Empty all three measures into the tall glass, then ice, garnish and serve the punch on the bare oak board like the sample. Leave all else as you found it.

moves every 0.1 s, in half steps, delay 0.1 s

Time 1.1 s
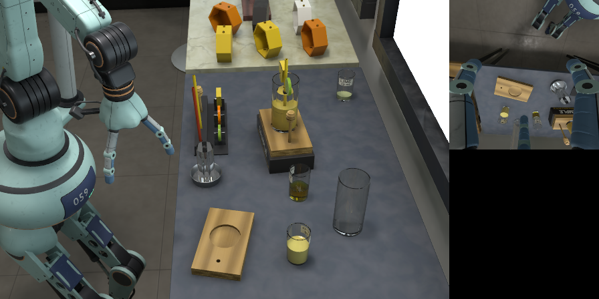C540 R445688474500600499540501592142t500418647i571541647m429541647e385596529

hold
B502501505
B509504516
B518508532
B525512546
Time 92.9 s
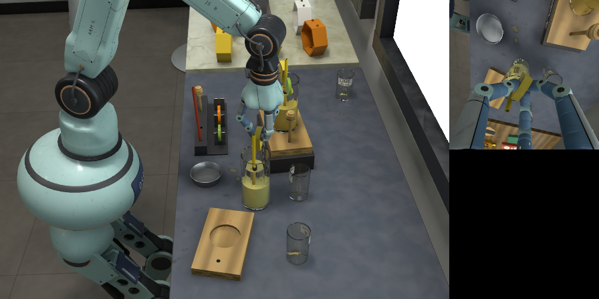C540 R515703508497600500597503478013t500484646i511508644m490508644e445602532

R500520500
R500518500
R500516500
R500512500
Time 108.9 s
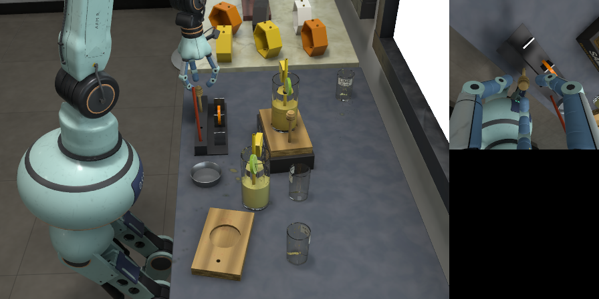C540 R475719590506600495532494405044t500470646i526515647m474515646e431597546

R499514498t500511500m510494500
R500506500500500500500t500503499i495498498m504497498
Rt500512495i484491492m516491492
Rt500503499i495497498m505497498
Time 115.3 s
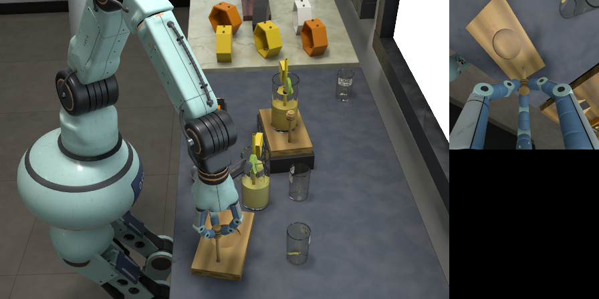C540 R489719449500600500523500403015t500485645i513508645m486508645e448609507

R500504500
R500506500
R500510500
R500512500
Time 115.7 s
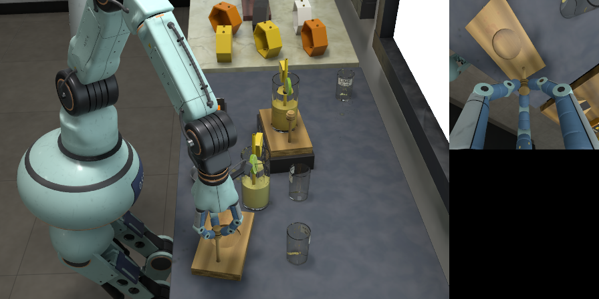C540 R489720449500600500523500403015t500485645i513508645m486508645e448609506

R500510500
R500506500
R500504500t500508496i486495493m514494493
Rt500503499i495498498m505498498
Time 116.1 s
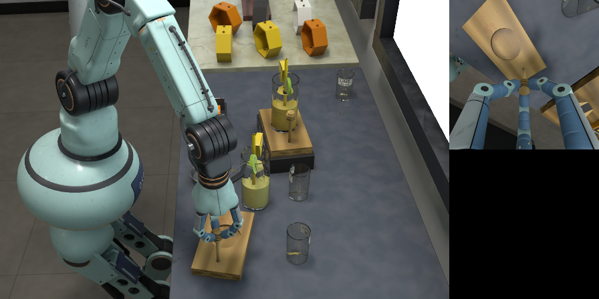C540 R489722449500600500523500403015t500485645i513508645m486508645e449610506

Rt500499500i501500500m499500500
Rt500497500i503501500m497501500
Rt500495500i504502500m496502500
hold
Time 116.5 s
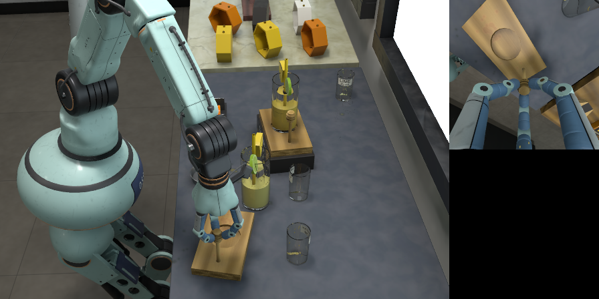C540 R489722449500600500523500403019t500483645i515508646m484509646e449610506

Ri503502500
Rt500498501i503502501m498502501
Rt500493501i507504501m494504501
R500492500t500492501i507504501m493504501
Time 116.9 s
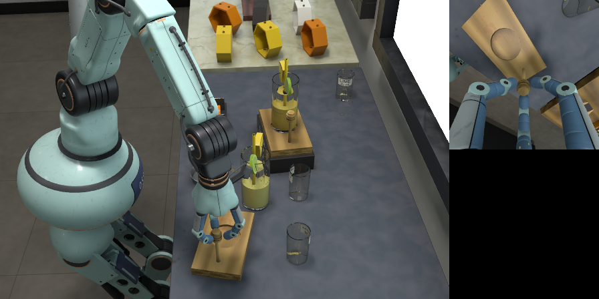C540 R489722449500600500523500403027t500479645i519510646m481511646e449610505

R500482500
R501466502i503502500
R502454506t500494500i505503500m495503500
R508446518t500483500i514509500m486508500
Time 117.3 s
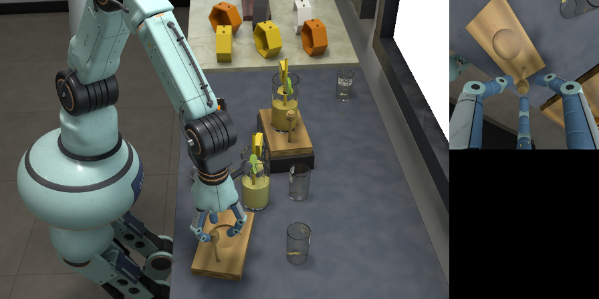C540 R489718449500600500523500403042t500471646i525514647m475514647e447608507

R515446533500498500500t500476500i521512500m480512500
R524454553501496502500m483510500
R531462570501494502500
R535466581500494500500
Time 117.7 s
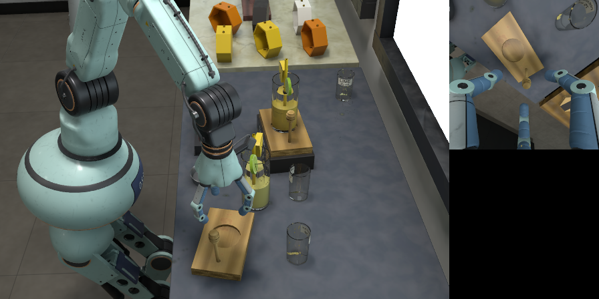C540 R492707456500600500525500403083t500449647i543525647m458524647e444604515

R537470587502494499500
R538470589502494499500
R539470588502494499500
R539470588502494499500
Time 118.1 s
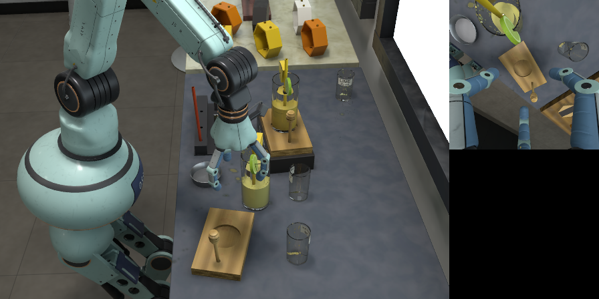C540 R500700475500600499529499404091t500446646i547527647m454527647e441601525

R538472584500494500500
R535474575500494500500
R528478565
R519486546502498499500
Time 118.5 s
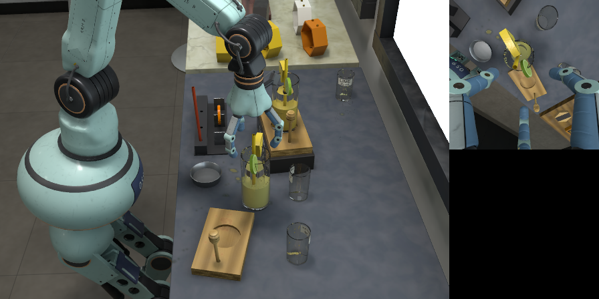C540 R508694493500600499533499406091t500446646i547527647m454527647e438599531

R514492529502498499500
R506496513
hold
hold
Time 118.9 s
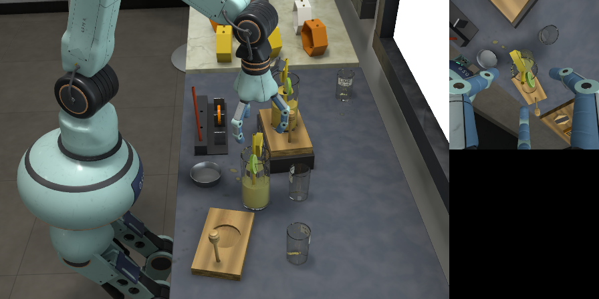C540 R511691500500600499535499406091t500446646i547527647m454527647e438599533

R500500500
hold
R500504500
R500512500500502500500
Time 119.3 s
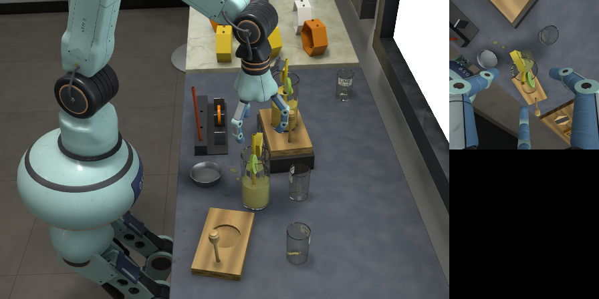C540 R511691500500600500534500406091t500446646i547527647m454527647e438599533

R499526498500504500500
R499542498500506500500
R502554499500506500500
R502560499500504500500
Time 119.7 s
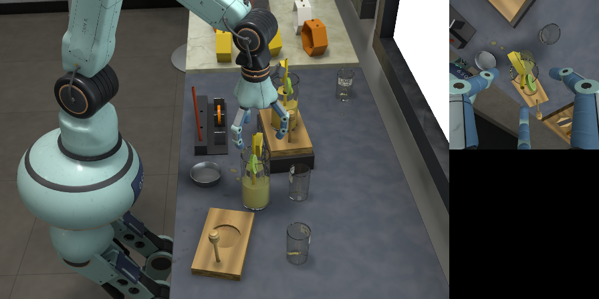C540 R511697500500600500532500405091t500446646i547527647m454527647e440600532

R500558500
R500552500
R498544501
R498534501
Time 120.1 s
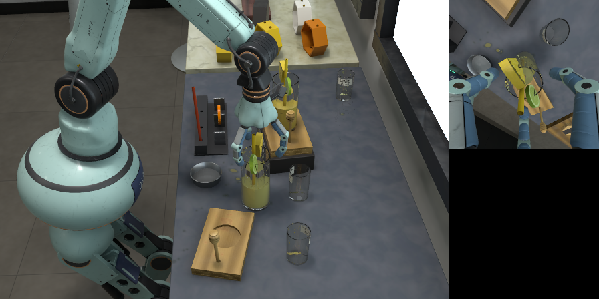C540 R512710500500600500530500405091t500446646i547527647m454527647e445602530

R500524500t500512500i490494500m510494500
R500514500
R500506500t500512500i490494500m510494500
Rt500503499i496498499m504498499
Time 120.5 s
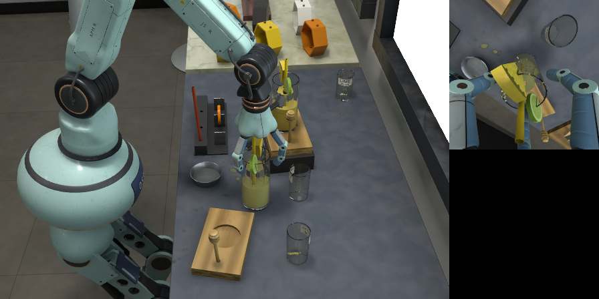C540 R512715500500600500530500405076t500455647i541523647m460523647e448603529

Rt500513498i483491496m517491496
Rt500522494i472484490m528484490
R500500500t500523493i471484489m529483488
Rt500520494i475485491m526485490
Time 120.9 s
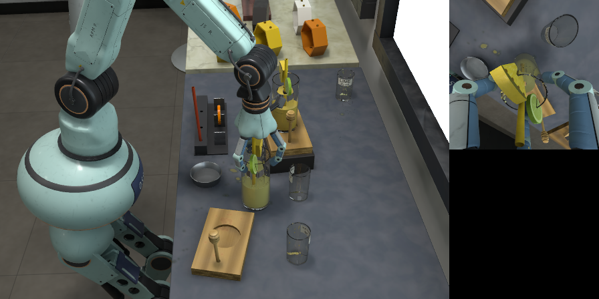C540 R512716500500600500530500405064t500460646i535520646m465520646e448603528

R500500500t500517495i478488493m522488492
Rt500515496i481489494m519489494
Rt500513497i483490495m517490495
Rt500512498i485491496m516491496
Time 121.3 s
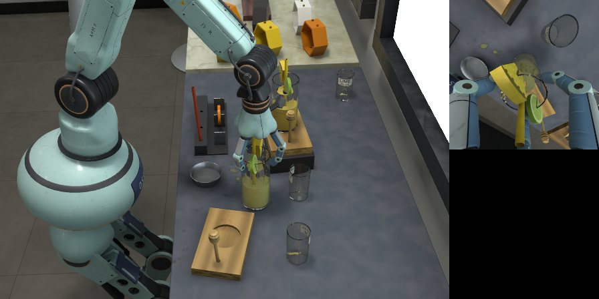C540 R512716500500600500530500405063t500461646i535520646m465520646e448603528

Rt500511497m515491496
R499498498i485492496m515492496
R499494496t500511497i486492496m514492496
R499492496
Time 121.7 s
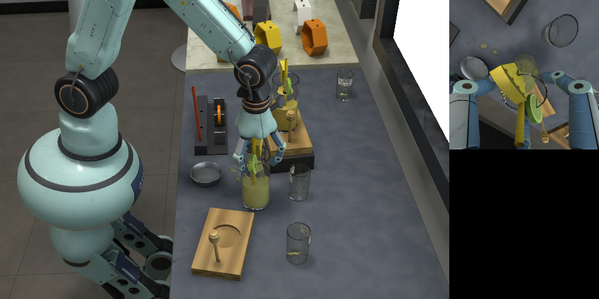C540 R512716500500600500530500405064t500460646i535520646m465520646e448603528

R498490494t500512497i485492496m515491495
R496486495m516491495
R496484495
R498480492
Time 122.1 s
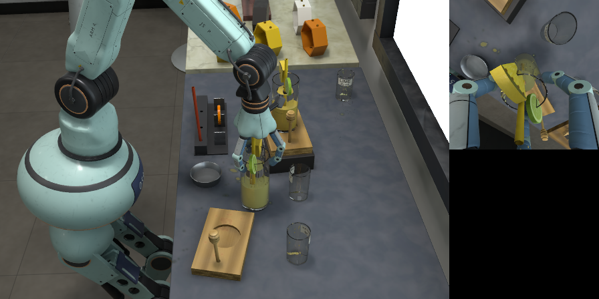C540 R511714499500600500530500405064t500460646i535520646m465520646e447603528

R497482490
R495486491
R495486491
R495486491
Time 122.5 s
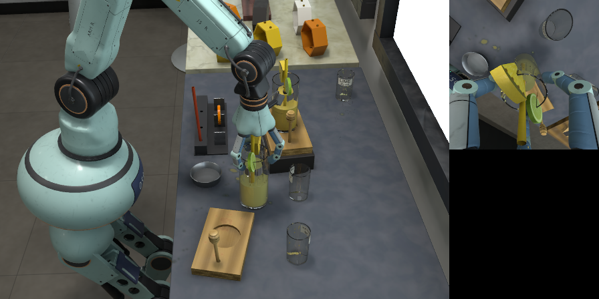C540 R510711497500600500530500405064t500460646i535520646m465520646e445602529

R495488491
R494488489
R494488487500498500500
R494490487
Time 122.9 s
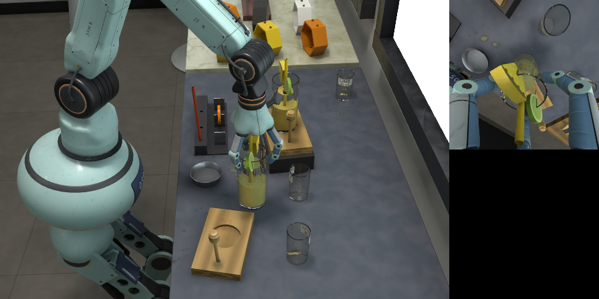C540 R509709495500600500530500405064t500460646i535520646m465520646e444602528

R494492489
R494492487
R493494485
R493496485
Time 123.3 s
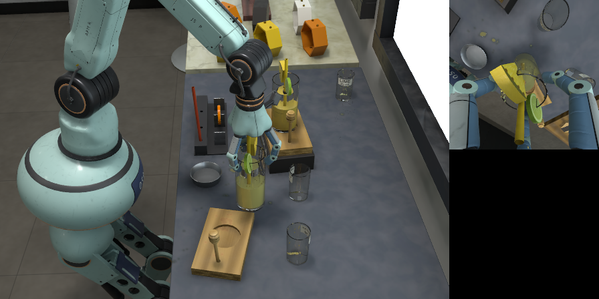C540 R508708492500600500531500405064t500460646i535520646m465520646e444602528

R492496488
R492494488500498500500
R493496485
R493496485
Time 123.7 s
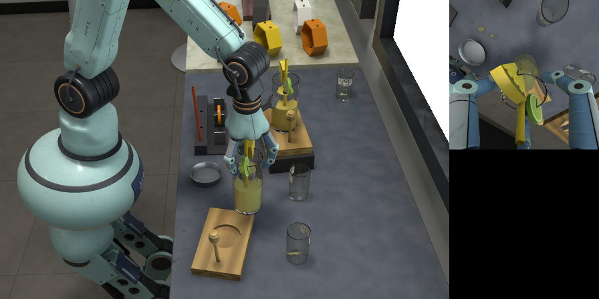C540 R506708489500600500532500405064t500460646i535520646m465520646e443602527

R493496485
R491496486
R491496486
R491496486500498500500
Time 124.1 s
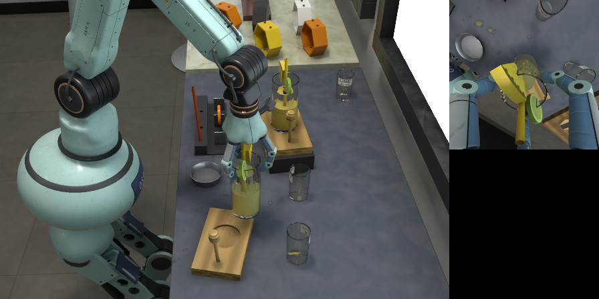C540 R505708486500600500532500405064t500460646i535520646m465520646e443602526

R491496486
R491496486
R491496486
R491496486
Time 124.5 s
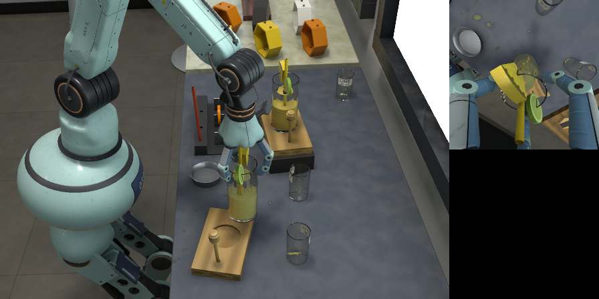C540 R503708483500600500533500406064t500460646i535520646m465520646e443602525

R491496486500498500500
R491496486
R491496486
R491496486
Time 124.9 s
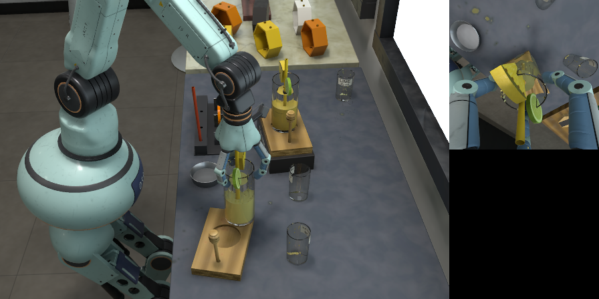C540 R501708480500600500534500406064t500460646i535520646m465520646e443602525

R491496486
R492496488
R492496488500498500500
R491496486
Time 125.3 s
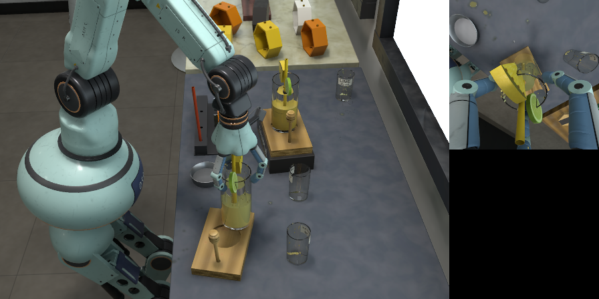C540 R499708477500600500534500406064t500460646i535520646m465520646e442602524

R491496486
R491498486
R491496486
R489496487
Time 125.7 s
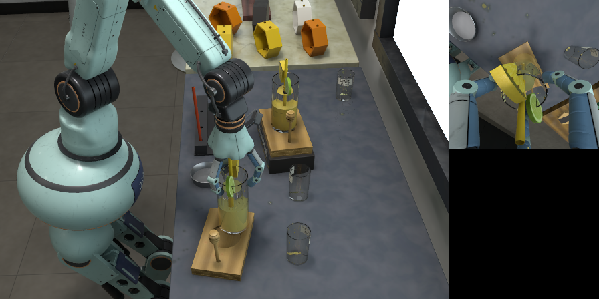C540 R497708474500600500535500406064t500460646i535520646m465520646e442602523

R490496489500498500500
R490496489
R491496486
R492496488
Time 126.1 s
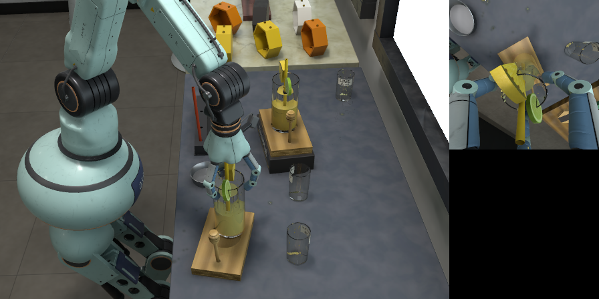C540 R495708471500600500536500407064t500460646i535520646m465520646e442602522

R492496490
R492496490
R493496492
R494496496500498500500
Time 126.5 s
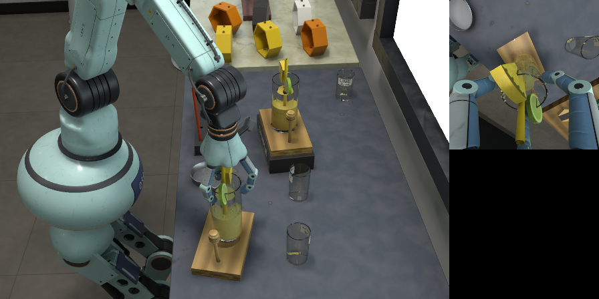C540 R494708468500600500536500407064t500460646i535520646m465520646e442602521

R497496497
hold
hold
hold
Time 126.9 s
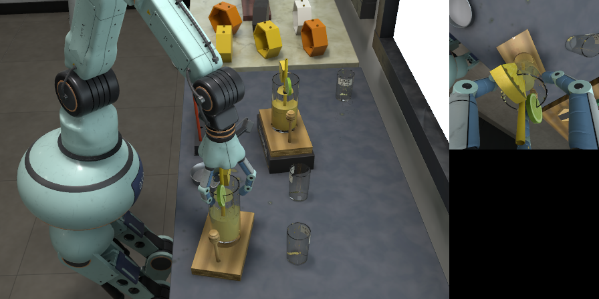C540 R493708467500600500536500407064t500460646i535520646m465520646e442602520

R498496501i485491496m515492496
R498498501
R497500499
R497500499
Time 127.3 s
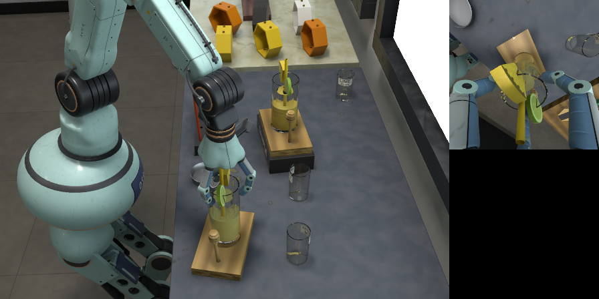C540 R493708467500600500536500407064t500460646i535520646m465520646e442602520

R498502501
R498502501
R500502500
R500502500
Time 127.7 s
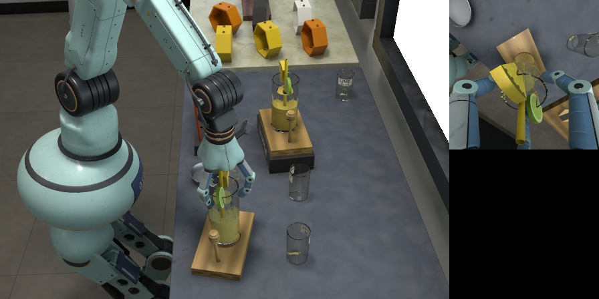C540 R492709467500600500536500407064t500460646i535520646m465520646e442602520

R498502501
R498502501
hold
R500498500
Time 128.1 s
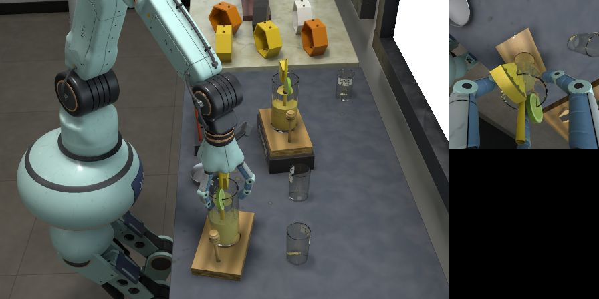C540 R492711467500600500536500407064t500460646i535520646m465520646e442603520

hold
hold
hold
hold
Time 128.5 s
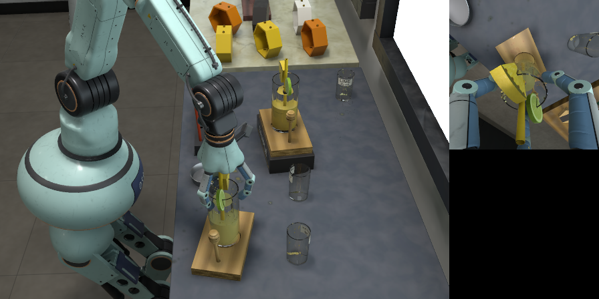C540 R492711467500600500536500407064t500460646i535520646m465520646e443603519

hold
R498496501
hold
hold
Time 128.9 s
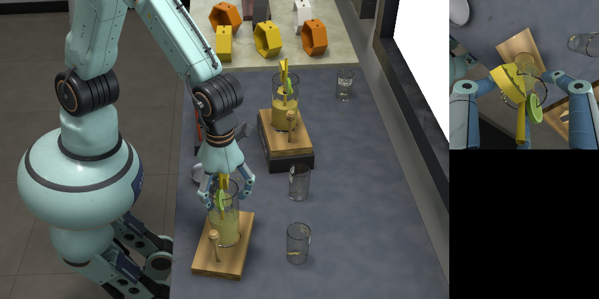C540 R492711467500600500536500407064t500460646i535520646m465520646e443603520

hold
hold
R500498500
R500502500
